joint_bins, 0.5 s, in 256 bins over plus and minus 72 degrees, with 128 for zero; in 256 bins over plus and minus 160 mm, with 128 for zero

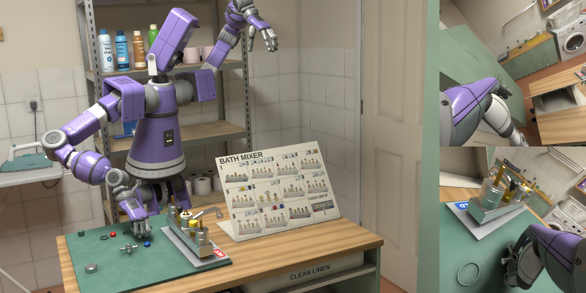R joints -4 70 -17 114 30 -41 46, 363 -360 18, 0 0 -100, 100 -1 0, 10, tips 17 28 107, 18 62 108, 6 43 74, -10 40 66. L joints 16 133 35 95 125 -82 28, 348 279 616, 0 0 -100, -100 0 0, 96, tips 15 12 123, 21 -106 124, 4 -106 125, -13 -107 122. Torso joints 526. Base. Camera 1735 -1105 704, -75 62 -24, 65 76 -7

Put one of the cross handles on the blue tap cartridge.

128 128 128 128 128 128 128 0 128 133 126 129 123 126 128 128 123 128 127 124 128 128 128 128 128 128 128 255 128 128 128 128 128 128 128 128 128 128 128 128 128 128 128 128
